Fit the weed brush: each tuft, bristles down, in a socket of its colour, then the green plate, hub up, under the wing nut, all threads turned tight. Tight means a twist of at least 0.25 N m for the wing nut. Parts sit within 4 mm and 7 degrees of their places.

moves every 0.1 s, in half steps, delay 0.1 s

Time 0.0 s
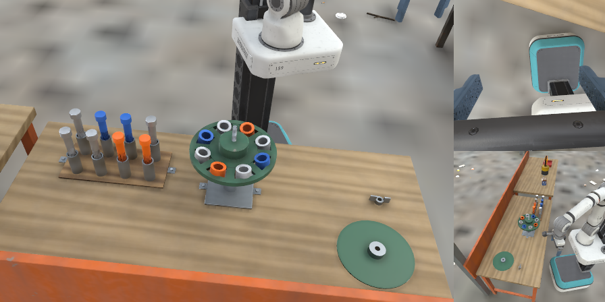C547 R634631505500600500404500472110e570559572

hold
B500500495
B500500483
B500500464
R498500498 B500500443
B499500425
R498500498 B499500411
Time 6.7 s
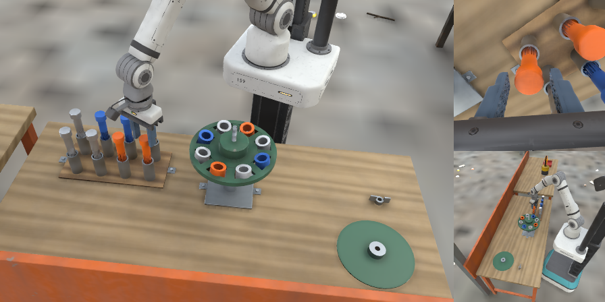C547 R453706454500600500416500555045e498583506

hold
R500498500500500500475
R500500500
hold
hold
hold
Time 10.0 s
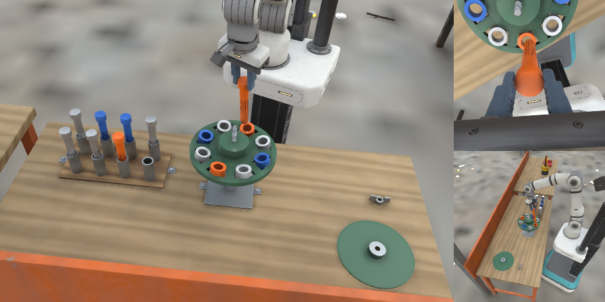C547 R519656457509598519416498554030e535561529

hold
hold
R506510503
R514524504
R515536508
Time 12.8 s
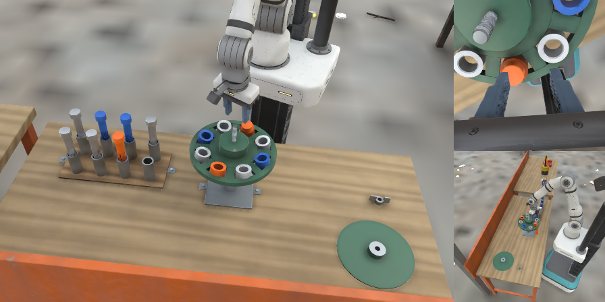C547 R514688464508598516416498554045e530565519

R383510518491500505500
R385508518491500507500
R383510518491500507500
R383510516491500505500
R383510518491500505500
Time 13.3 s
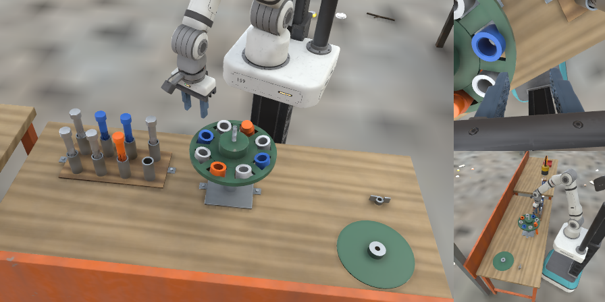C547 R482690470504600508416499554045e517567521

R387508517491500507500
R393508517491500507500
R418506512493500505500
R445504507496500503500
R473502503
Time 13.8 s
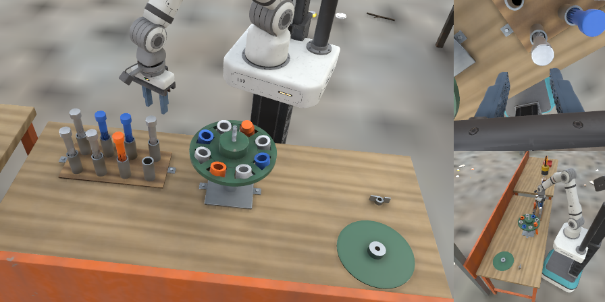C547 R457692474501600501416500554045e506571522

hold
hold
hold
hold
hold
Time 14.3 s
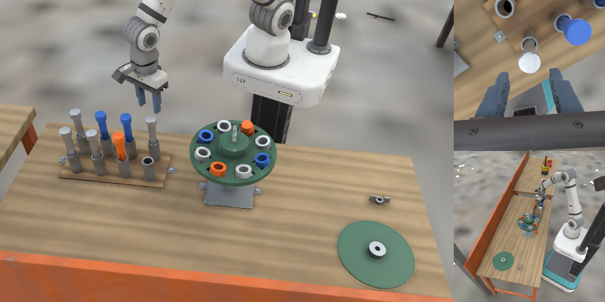C547 R455692474500600500416500554045e506571522

R500512500
R500528500
R500548500
R502556502
R502552502
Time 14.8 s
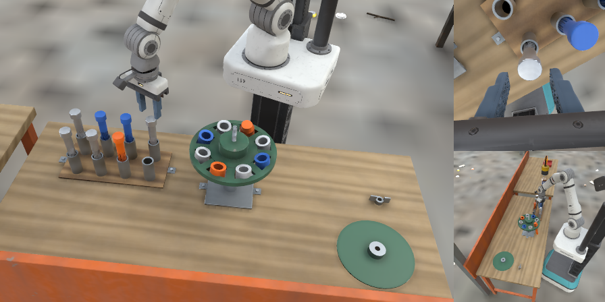C547 R455699474500600500416500554045e503573519

R500538500
R500520500
hold
R500500500
R500498500500500500475
R498500500
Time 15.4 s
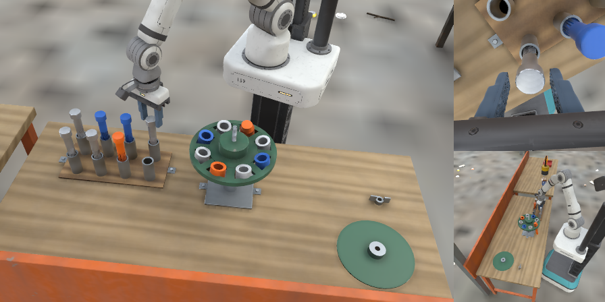C547 R455706474500600500416500555045e500576516

R500500500
R500502500
hold
hold
hold
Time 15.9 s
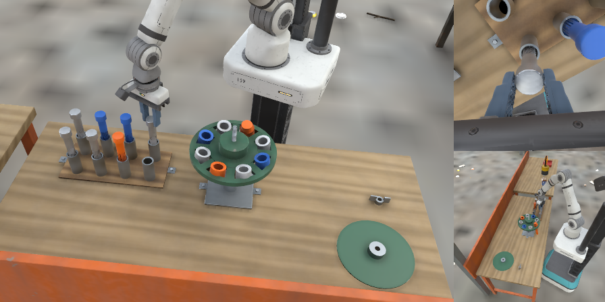C547 R455706474500600500416500555031e499576516

hold
R500486500
R500466500
R500432500
R500406502
R500388500
R502386500
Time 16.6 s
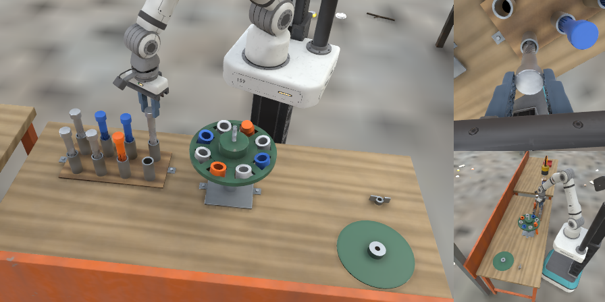C547 R455694474500600500416500554031e505572521

R511388495
R521392492500500498500
R542400485500500496500
R563414477501500494500
R584436470501500494500
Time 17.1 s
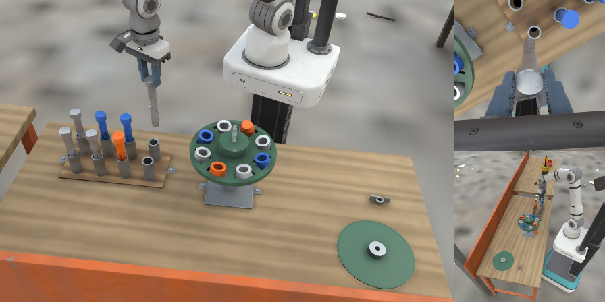C547 R459667473501600501416501555031e517564531

R597454465503500492500
R603466464503500490500
R605472464503500490500
R605474464503500490500
R605472462503500490500
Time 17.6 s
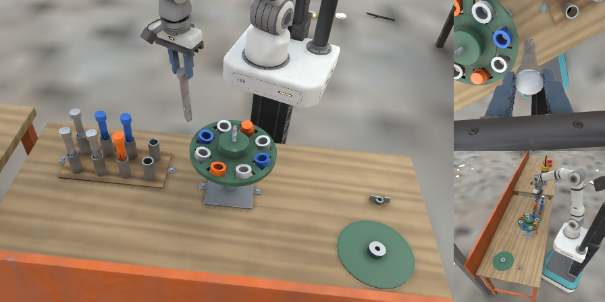C547 R483655464508600503416505554031e527561534

R606472460501500490500
R605474462501500492500
R605476464501500490500
R605484464503500490500
R594514469503500492500
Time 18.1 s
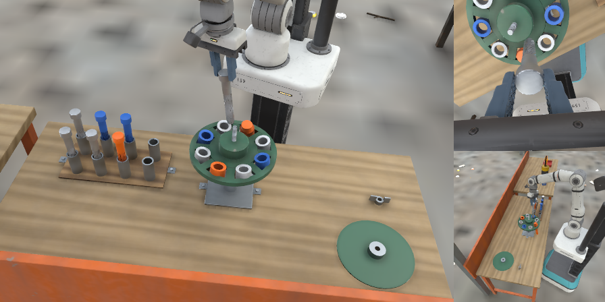C547 R510648455515599505417510554031e534560534

R579542479503500494500
R550550490
R524542499
R508524501
hold
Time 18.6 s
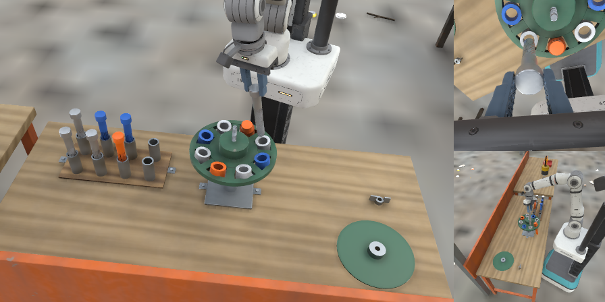C547 R527657450519598507417513555031e536561529

hold
hold
R502512502
R505526505
R509540505
R510548503
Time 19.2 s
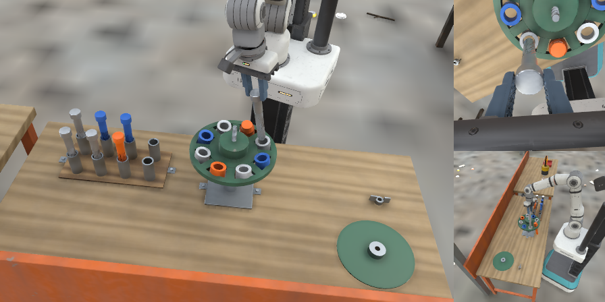C547 R527660450519598507417513555031e536561528

R513566506
R515584506
R519600506
R519604506500500498500
R519598506
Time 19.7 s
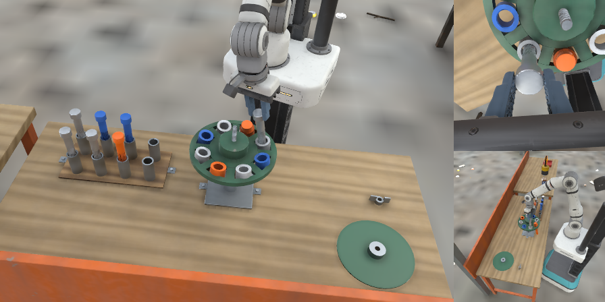C547 R531681452519598506417513555031e535565517

R515584506
R512562503
R508540503500500500514
R504518502
R500506500
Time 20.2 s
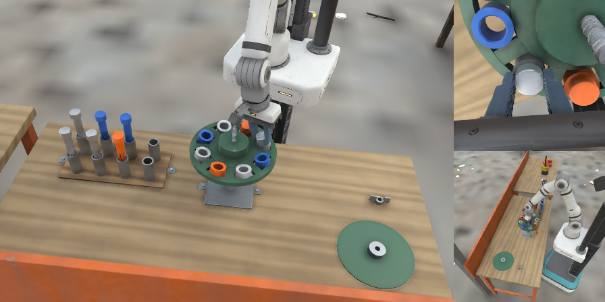C547 R535698453520598506417513555031e534570509

hold
hold
hold
hold
hold
